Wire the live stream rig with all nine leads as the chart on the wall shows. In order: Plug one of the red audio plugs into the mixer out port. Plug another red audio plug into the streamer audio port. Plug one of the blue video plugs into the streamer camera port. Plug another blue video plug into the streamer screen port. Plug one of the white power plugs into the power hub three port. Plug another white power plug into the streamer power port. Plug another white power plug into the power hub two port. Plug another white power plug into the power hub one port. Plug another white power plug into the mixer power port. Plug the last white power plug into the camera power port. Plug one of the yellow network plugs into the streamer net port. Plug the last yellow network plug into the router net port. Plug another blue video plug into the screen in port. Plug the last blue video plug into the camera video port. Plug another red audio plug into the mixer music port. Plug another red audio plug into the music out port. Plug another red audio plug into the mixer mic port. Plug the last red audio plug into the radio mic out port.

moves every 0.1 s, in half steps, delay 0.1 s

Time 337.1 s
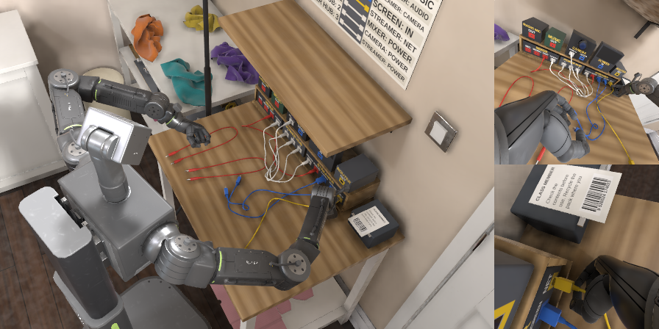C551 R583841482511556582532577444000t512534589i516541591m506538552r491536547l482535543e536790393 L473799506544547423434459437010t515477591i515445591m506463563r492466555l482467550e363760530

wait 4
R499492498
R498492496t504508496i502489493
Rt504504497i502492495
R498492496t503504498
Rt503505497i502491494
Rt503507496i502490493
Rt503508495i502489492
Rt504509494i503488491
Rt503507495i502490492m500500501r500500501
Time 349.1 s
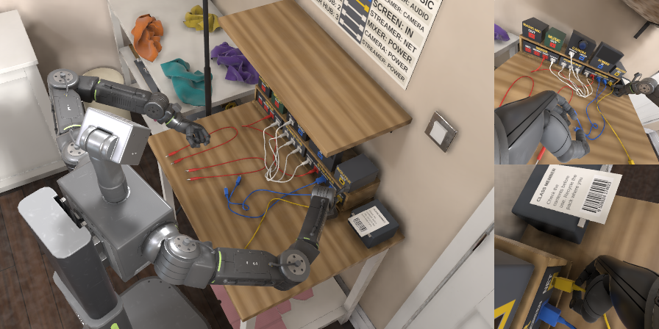C551 R583840482510556582532576444000t512535590i516542591m506538553r491536547l482535543e536790393 L472799506544547423433459437010t515477591i515445591m506463563r492466555l482467550e363760530

hold
hold
hold
R506494504t505516489
R509494505
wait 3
R509494505
hold
hold
R509494507
hold
R511492506
R512492508
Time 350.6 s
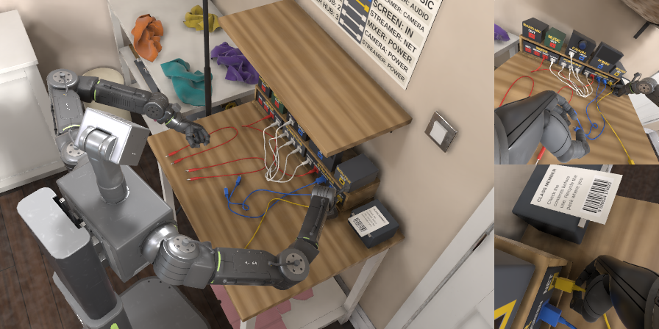C551 R583840482510556582532576444000t512535590i516542591m506538553r491536547l482535543e536791393 L472799506544547423433459437010t515477591i515445591m506463563r492466555l482467550e363760530

hold
Ri504483487
hold
hold
R512494508
hold
R515494509
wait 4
R515492509
hold
hold
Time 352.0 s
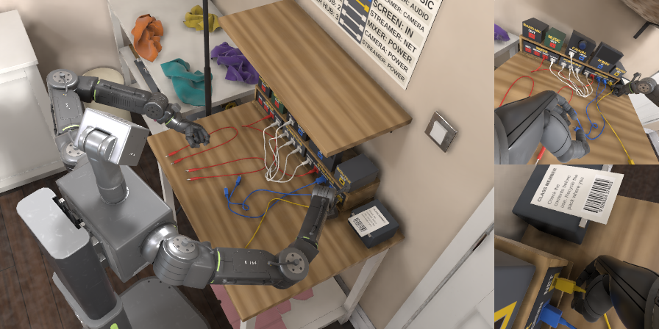C551 R584841482510556582532576444000t510536589i516542591m506538553r491536547l482535543e536791394 L472799506544547423433459437010t515477591i515445591m506463563r492466555l482467550e363760530

R516490511
R515490509
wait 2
R512490508
hold
R514490507
R515490509
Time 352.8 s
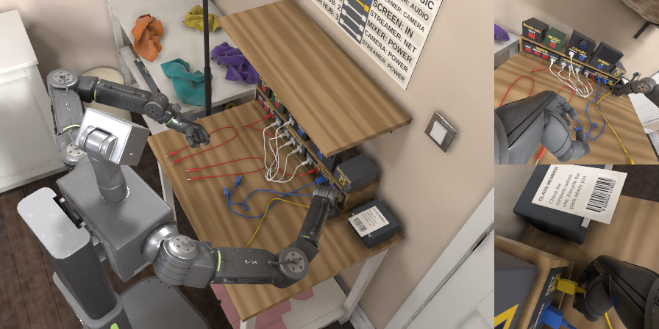C551 R584841483510556582532577444000t509538588i516541590m506538552r491536547l482535543e536791395 L472799506544547423433459437010t515477591i515445591m506463563r492466555l482467550e363760530

hold
hold
R514490507
Rt509512492i504484488
hold
